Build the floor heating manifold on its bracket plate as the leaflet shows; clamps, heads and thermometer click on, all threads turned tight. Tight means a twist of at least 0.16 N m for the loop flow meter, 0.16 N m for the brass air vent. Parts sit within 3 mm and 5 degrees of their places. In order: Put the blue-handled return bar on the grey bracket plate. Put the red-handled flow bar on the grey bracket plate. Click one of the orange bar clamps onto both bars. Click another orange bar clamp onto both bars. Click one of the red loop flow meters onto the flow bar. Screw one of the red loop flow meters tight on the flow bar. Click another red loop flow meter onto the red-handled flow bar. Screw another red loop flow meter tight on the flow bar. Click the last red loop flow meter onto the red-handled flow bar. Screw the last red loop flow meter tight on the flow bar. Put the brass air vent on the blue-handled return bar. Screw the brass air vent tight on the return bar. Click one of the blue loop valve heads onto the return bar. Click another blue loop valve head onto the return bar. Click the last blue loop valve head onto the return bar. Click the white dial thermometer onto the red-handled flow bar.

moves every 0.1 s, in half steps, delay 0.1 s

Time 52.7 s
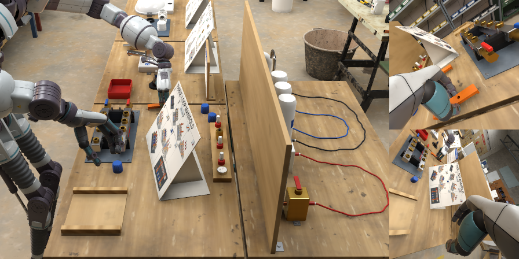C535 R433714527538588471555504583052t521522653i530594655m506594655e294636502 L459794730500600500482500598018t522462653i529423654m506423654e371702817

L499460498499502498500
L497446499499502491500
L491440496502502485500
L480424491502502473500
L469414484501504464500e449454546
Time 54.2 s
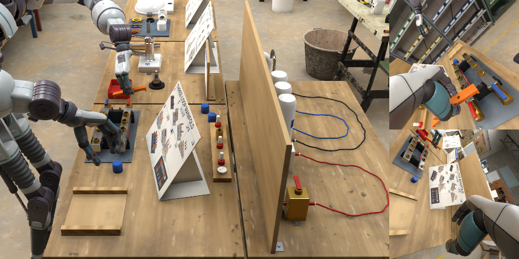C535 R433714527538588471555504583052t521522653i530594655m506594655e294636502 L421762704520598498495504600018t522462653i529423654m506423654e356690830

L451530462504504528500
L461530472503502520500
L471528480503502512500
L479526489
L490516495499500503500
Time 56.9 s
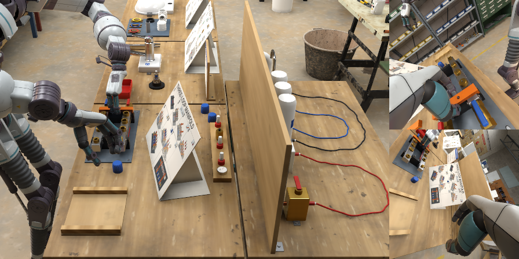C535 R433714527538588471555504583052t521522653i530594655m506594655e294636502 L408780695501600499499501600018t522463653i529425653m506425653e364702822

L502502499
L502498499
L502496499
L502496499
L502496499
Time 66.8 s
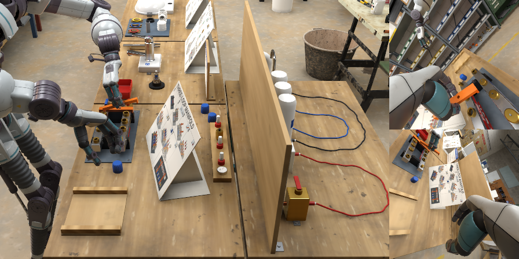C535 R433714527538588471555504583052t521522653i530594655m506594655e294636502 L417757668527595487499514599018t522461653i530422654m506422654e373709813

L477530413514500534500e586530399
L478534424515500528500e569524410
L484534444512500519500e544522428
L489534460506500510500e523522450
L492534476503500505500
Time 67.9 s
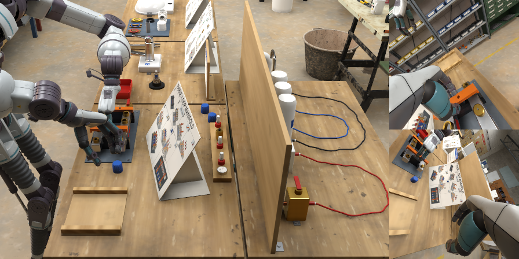C535 R433714527538588471555504583052t521522653i530594655m506594655e294636502 L409771646500600500497500600018t522461653i530422654m506422654e394721784

L500502500499502498500
L500506500500504496500
L500510500499504494500
L500512500
L500514500
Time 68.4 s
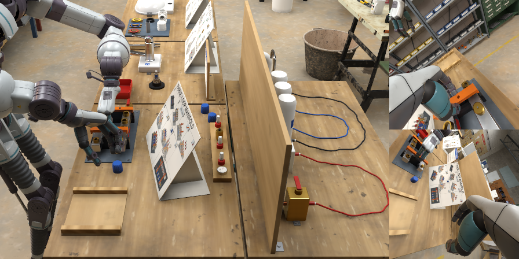C535 R433714527538588471555504583052t521522653i530594655m506594655e294636502 L409773646503600499499501600018t522461653i530422654m506422654e394721785

L500516500
L501516502
L501516502i500512497m500509497
L499516503
L499516503
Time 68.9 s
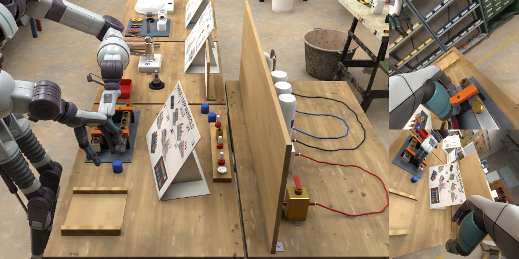C535 R433714527538588471555504583052t521522653i530594655m506594655e294636502 L409777646503600499500501600018t522460653i530421654m506422654e392723785

L501514502
L501514502
L499516503
L500520504
L502520503
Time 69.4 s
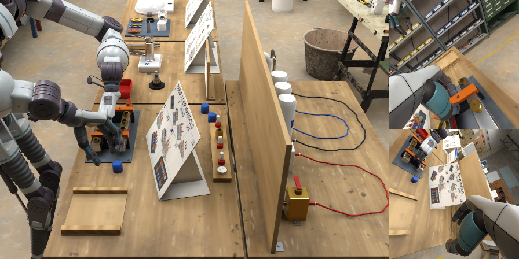C535 R433714527538588471555504583052t521522653i530594655m506594655e294636502 L409779646504600498500502600018t522460652i530421654m506422654e391724785

Lt502480494i499513496m500508497
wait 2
L502510503
L502504503
L502500503
L502496503
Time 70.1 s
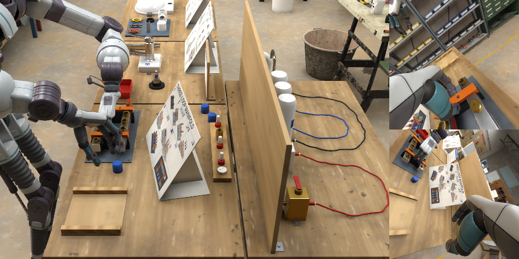C535 R433715527538588471555504583052t521522653i530594655m506594655e294636502 L409779646503600499500501600018t522460652i530421654m505422654e391724785

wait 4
L500500500500500500500
hold
hold
hold
L500500500
hold
hold
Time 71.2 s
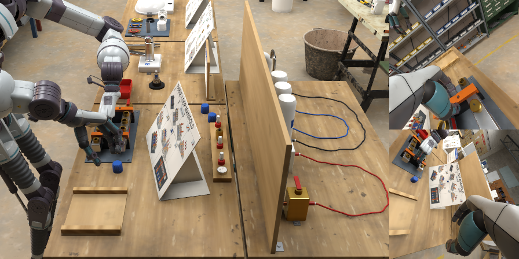C535 R433714527538588471555504583052t521522653i530594655m506594655e294636502 L409779646503600499500501600018t522460653i530421654m506421655e391724785

hold
Lt502481494i500512496m501508497
L501498502t501491498i500506499m500504499
Lt500501500i499500500m499500500
L502498503502502499500i500499500m500499500
hold
L501500502500500500500t500501500i500500499m500500499
Lt500502500i500500499m500499500
Lt500506500i500496500m500495500
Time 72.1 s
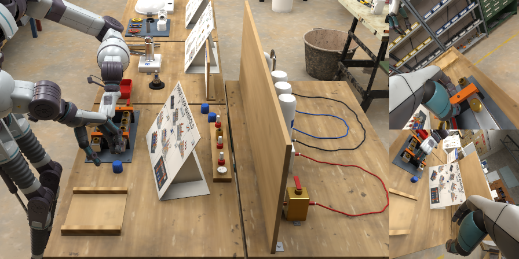C535 R433714527538588471555504583052t521522653i530594655m506594655e294636502 L409778646503600499501501600023t522462653i529418655m505419655e392724785

L501496502500498500500t500508500i500492500m500492499
L499480503t500507500m500494499
L500464504i500498500m501498500
L508456516498498497500
L516458533497496495500i500502500
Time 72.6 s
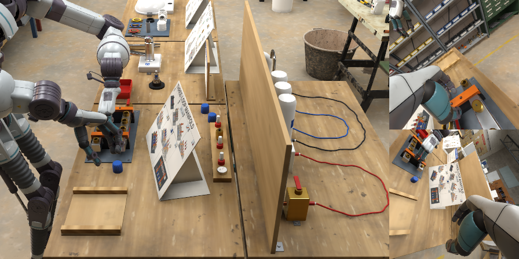C535 R433714527538588471555503583052t521522653i530594655m506594655e294636502 L410773647504600499499501600038t521470653i530411654m506412654e392722786

L523462556492496491500
L535466575489494483500
L543472588487492475500
L548478592485492472500
L553486592488490470500
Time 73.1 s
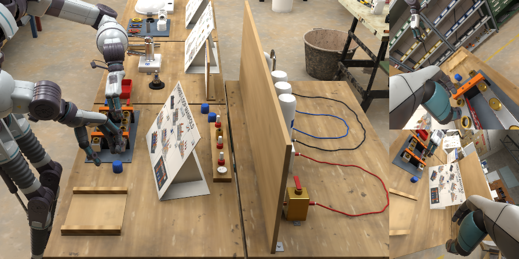C535 R433714527538588471555503583052t521522653i530594655m506594655e294636502 L419764665519598491495510599038t521471653i530413654m506412655e382715803

L558490589491488470500
L565494585493486474500e437466558
L570496581496486479500
L574500577499486484500
L579502573501486490500
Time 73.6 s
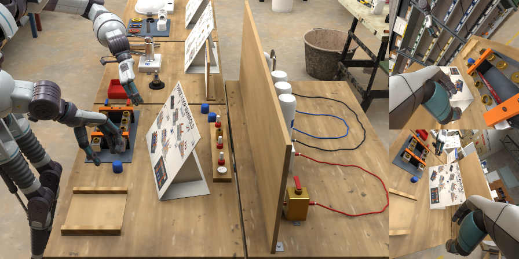C535 R433714527538588471555503583052t521522653i530594655m506594655e294636502 L437761688542590488487519597038t521471653i530413654m506412655e364706820

L585502567501486494500
L590502562500486496500
L593504550500484496500
L598506543500484496500
L602506531497486499500
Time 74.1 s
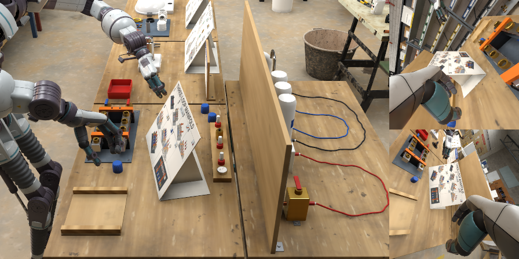C535 R433714527538588471555504583052t521522653i530594655m506594655e294636502 L461762704547588494475520595038t521471653i530413654m506412655e362702823

L605508521497488502500
L607510506497488507500e562504459
L611512492497488514500
L611510478498488523500
L608512465497488530500
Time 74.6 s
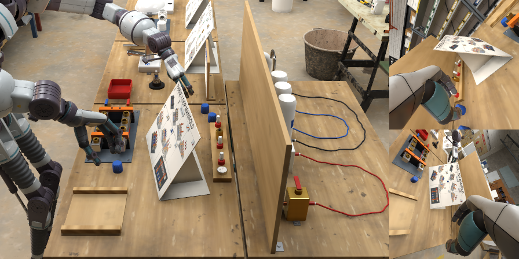C535 R433714527538588471555504583052t521522653i530594655m506594655e294636502 L489765707541591496463520591038t521471653i530413654m506412655e377703814

L604512451499488536500
L598512441501490539500
L585512435503492536500
L571512437505492530500e586486380
L555510444504494521500e565486400
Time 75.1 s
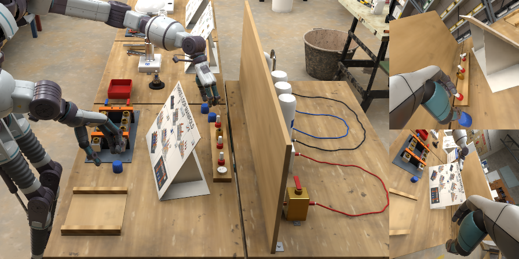C535 R434714527538588471555504583052t521522653i530594655m506594655e294636502 L513769694509600498450506587038t521471653i530413654m506412655e404703786

L540508454502496511500e543490421
L528512466502498503500e526498444
L521510473501498502500
L509512485
L503504493
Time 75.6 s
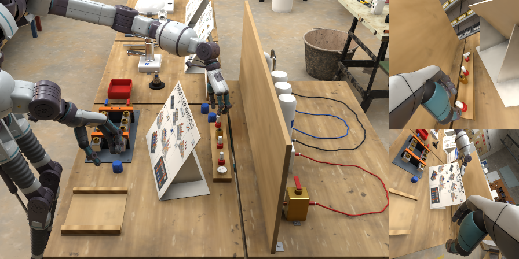C535 R433715527538588471555504583052t521522653i530594655m506594655e294636502 L522772684499600499448500585038t521471653i530413654m506412655e415701765

hold
hold
hold
hold
L500508500t500498500i500503500m500504500
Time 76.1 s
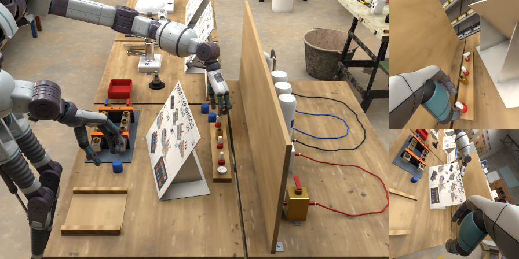C535 R433714527538588471555504583052t521522653i530594655m506594655e294636502 L522772684500600500448500585038t521471653i530413654m506412655e415701765

L498516501t500496500i500505500m500505500
L498522501m500505500
L500524500t500497500i500504500m500504500
L500526500t500501500i501500500m500501500
L499526498t500495499i500504499m500502499
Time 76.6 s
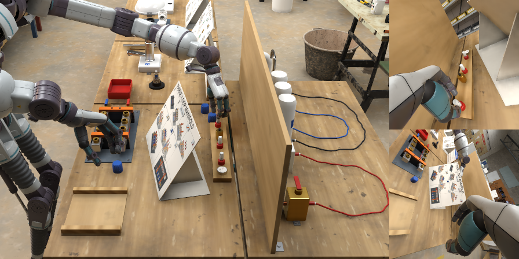C535 R433714527538588471555504583052t521522653i530594655m506594655e294636502 L522777684500600500448500585028t522467653i529418654m506419655e415704764

L499522498t500500501i500501500m500501500
L500518500t500499500
L500512500t500493498i500505499m500503499
Lt500499500i500500501m499500500
L500500500i500499500
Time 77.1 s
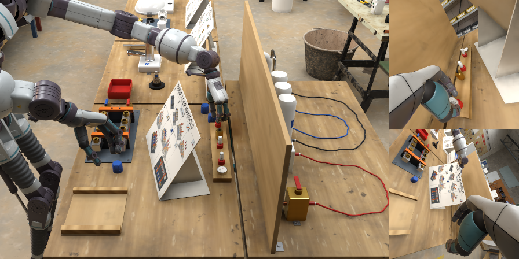C535 R433714527538588471555504583052t521522653i530594655m506594655e294636502 L522782684500600500448500585020t522462652i530422654m506421654e414706762

Lm500498501
Li500499500
hold
Lt500497500i500503500m500504500
Lt500495500i500505500m500505500
Lt500495500i500505500m500506500
Lt500496500i500505500m500506500
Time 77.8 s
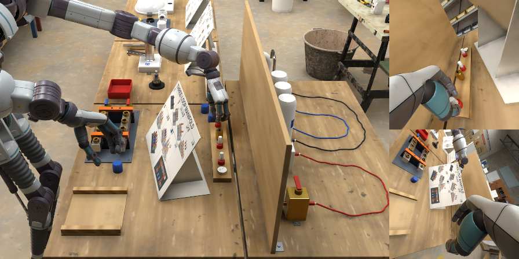C535 R433714527538588471555504583052t521522653i530594655m506594655e294636502 L522782684500600500448500585019t521462653i530422655m506422655e414706762

Lt500496500i500505500m500506500
Lt500496500i500505500m500506500
Lt500496500i500505500m500503500
Lt500501500i500505500m500500499
Lt500498499i500501499m500503498
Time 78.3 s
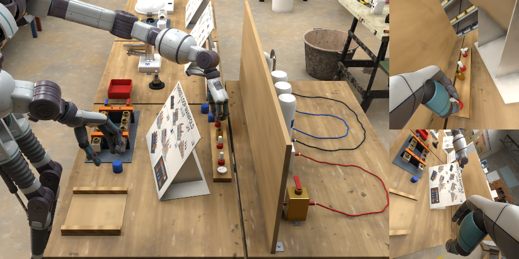C535 R433714527538588471555504583052t521522653i530594655m506594655e294636502 L522782684500600500448500585008t522458654i530429655m506429656e414706762

Lt500494498i500502498m500504498
Lt500491498i500503499
Li500503499
Li500504499
Lt500494498m500504499
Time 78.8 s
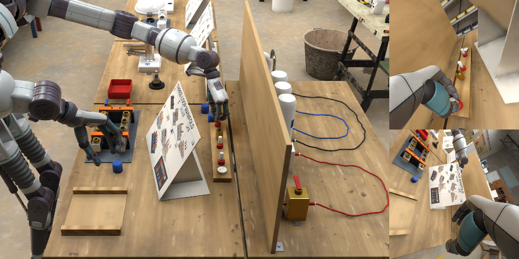C535 R433714527538588471555504583052t521522653i530594655m506594655e294636502 L522782684500600500448500585006t522456653i530431655m506430655e414706762

hold
hold
L500480500
L497462502
L489448512500500496500e493474542
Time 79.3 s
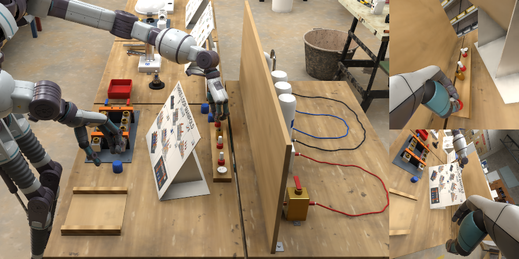C535 R433714527538588471555504583052t521522653i530594655m506594655e294636502 L522781684500600500448500585005t522456653i530431654m505430655e414706762

L475450525500500488500
L457450544496500474500
L436456556493500462500m501504498
L417466564493500455500t500493498
L403470560493500450500t500492498i499504499
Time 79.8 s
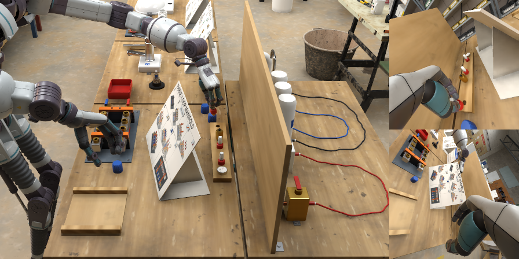C535 R434715526538588471555503583052t521522653i530594655m506594655e294636502 L514767692518598498448511585005t522456653i530431654m505430655e404702785

L395476551495502458500t500491497i499504498m500505498
L393480541497504469500
L394484531501506483500
L393490525505508492500m501505498
L395490516509512499500e441470553
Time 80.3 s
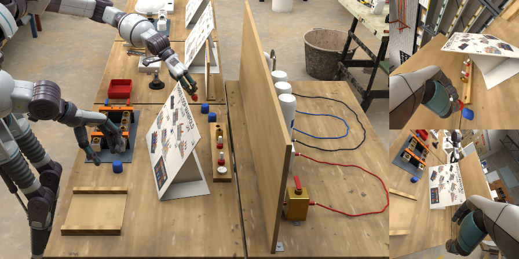C535 R433714527539588471555503583052t521522653i530594655m506594655e294636502 L488760705549587495457529585004t522455653i529431654m505430655e375706813

L392494508509516504500e453460546
L392496497509518506500e461462539
L392498490506516510500e467470530
L396498480506516517500e482472521
L399498471507516526500e499474510
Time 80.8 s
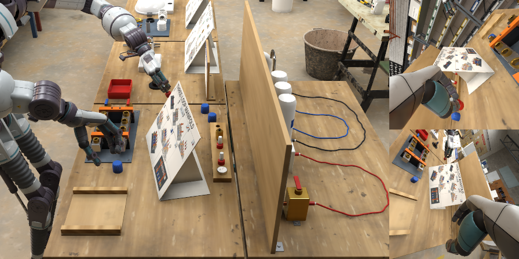C535 R433714527538588471555503583052t521522653i530594655m506594655e294636502 L459758706547588495468522592005t522456653i529431654m506430655e362699825

L404500463507512538500e521480496
L409502456505508546500e536490487
L415504451505504546500t499492498i500505499e545502477
L427504451507502541500e546508471
L441506459507500531500
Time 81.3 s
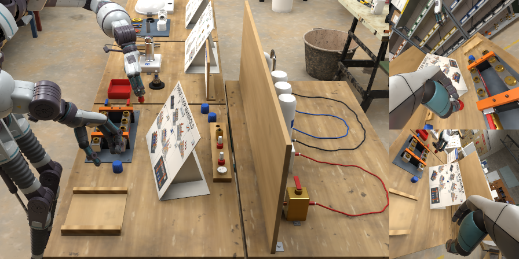C535 R433715527538588471555504583052t521522653i530594655m506594655e294636502 L432758696517598496472509596005t522456653i530431654m506430655e366695824

L454508465506500520500
L463512471502500511500t499493498i500503499
L475512478501500506500t498495499i500502499m500504498
L485508488
hold
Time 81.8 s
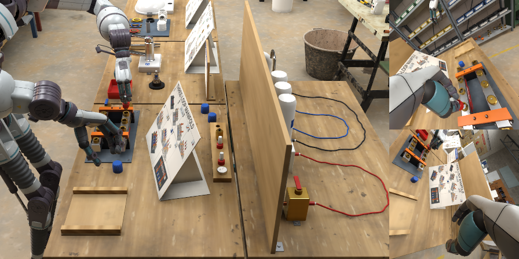C535 R433714527538588471555504583052t521522653i530594655m506594655e294636502 L420761687501600500471500596005t522456653i530431654m505430655e373699818

Lt499494498m501504498
hold
hold
L504504500
L506508499t499493498i500503499
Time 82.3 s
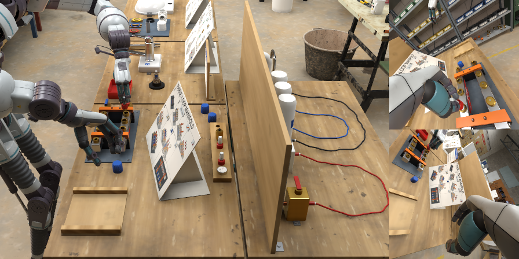C535 R433714527538588471555504583052t521522653i530594655m506594655e294636502 L419761687500600500471500596005t521456653i530431654m506430655e373699818

L505512497
L503514498
L502514499t500493498m500505498
L500512500
L498510501
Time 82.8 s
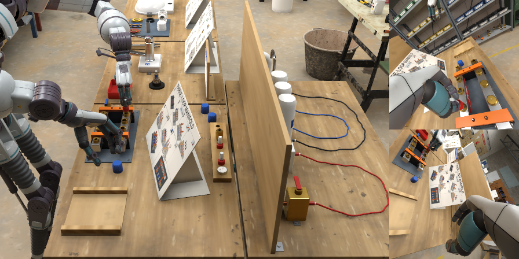C535 R433714527538588471555504583052t521522653i530594655m506594655e294636502 L421764686500600500471500596005t521456653i530432654m506430655e373701817

L498510501
L500506500
hold
Lt499492498m501505498
Lt500491498i499504499
L500504500500506500500
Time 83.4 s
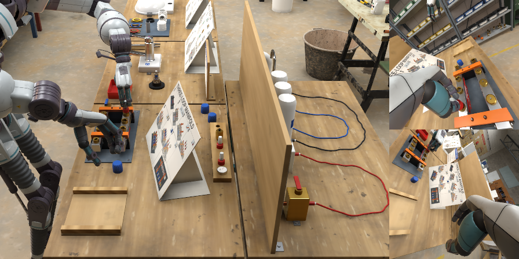C535 R433714527538588471555504583052t521522653i530594655m506594655e294636502 L420765686500600500471500596005t522456653i530432654m505430655e373702817

L501504502502532499500
L501502502502560499500
L501502502501574502500
L501502502501580502500
L500502500501586502500
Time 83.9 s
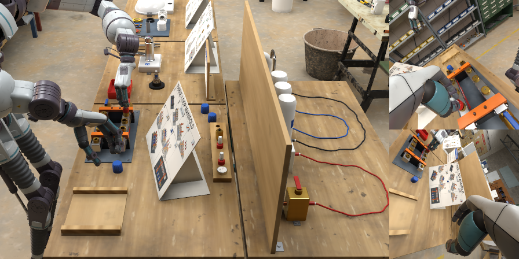C535 R433714527538588471555504583052t521522653i530594655m506594655e294636502 L420765687502600501507499600004t522456653i529431654m506430655e378699814

L500502500501594502500e570500438
L500502500501604502500
L502502499502582503500
L499502498504540502500t498491497
hold
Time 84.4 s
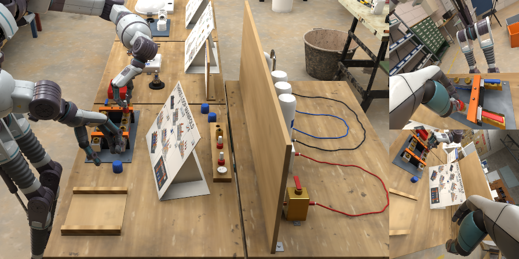C535 R434714527538588471555504583052t521522653i530594655m506594655e294636502 L421766687501600499577500563004t523456653i529432654m506431655e394700800

L497500499
hold
L499502498501528502500
L502502499501570502500e549492446
L502502499500596500500
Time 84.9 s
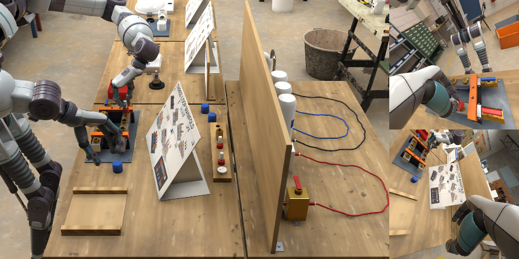C535 R433714527538588471555504583052t521522653i530594655m506594655e294636502 L421766687501600500584499554005t522456653i529432654m506431655e397699797

L503502498502604499500e564484418
L502502496504606500500
L502502496504606500500e555478418
L502502496504580500500t496491497
L501502497504538500500
